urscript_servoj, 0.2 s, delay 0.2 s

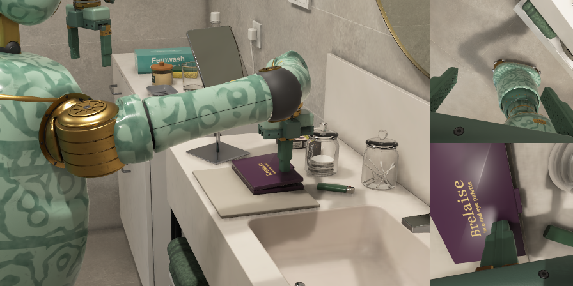R joints 111 30 -106 71 -109 99 -51, 613 -213 46, 0 0 -100, 86 -51 0, 0. L joints 136 50 -97 104 164 -130 103, 453 247 243, 0 0 -100, 0 -100 0, 110. Torso joints 255. Base. Camera -527 -1088 603, 68 65 -33, 69 -73 0
servoj([1.9338, 0.5176, -1.8460, 1.2334, -1.9002, 1.7320, -0.8831]) # right
rq_move(255) # right
servoj([2.3796, 0.8718, -1.6998, 1.8162, 2.8589, -2.2682, 1.7948]) # left
rq_move(0) # left
set_torso([0.255])
set_base([0.000, 0.000, 0.0000])

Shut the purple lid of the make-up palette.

servoj([1.8988, 0.5125, -1.8450, 1.2198, -1.9068, 1.6972, -0.8726]) # right
servoj([2.3756, 0.8676, -1.7000, 1.8089, 2.8571, -2.2686, 1.7916]) # left
set_base([0.000, 0.000, 0.0001])
